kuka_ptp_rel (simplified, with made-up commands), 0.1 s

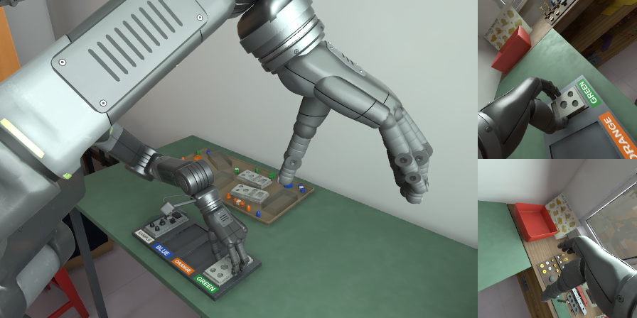R joints 120 32 -79 75 -101 93 -138, 580 -180 472, 0 0 -100, 100 0 0, 96, tips 15 -12 123, 21 106 124, 4 106 125, -13 107 122, -28 104 102. L joints 13 43 -28 128 36 -69 9, 380 167 29, 3 2 -100, -80 60 -2, 46, tips 16 -17 124, 23 -79 125, 6 -78 125, -10 -43 56, -22 -41 51. Torso joints 254. Base. Camera 529 -522 661, -14 88 -45, 99 14 -3

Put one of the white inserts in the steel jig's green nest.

L: GRIP(45.8)
L: SET_thumb({thumb_x 0.0, thumb_y 4.0, thumb_z 0.5})
L: SET_index({index_x 0.0, index_y -2.1, index_z 0.0})
L: SET_middle({middle_x 0.0, middle_y -2.5, middle_z 0.5})
